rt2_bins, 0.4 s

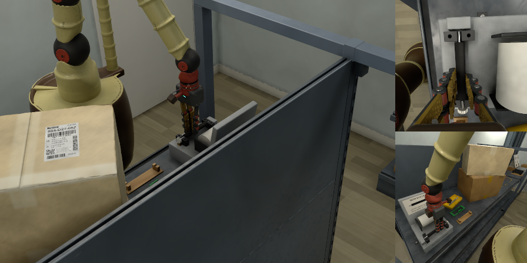R 438 204 97, -1 1 -100, 100 5 -1, 17. Camera 1644 -802 1236, -61 52 -59, 67 74 -5

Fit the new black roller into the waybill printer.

0 128 129 127 128 128 128 195
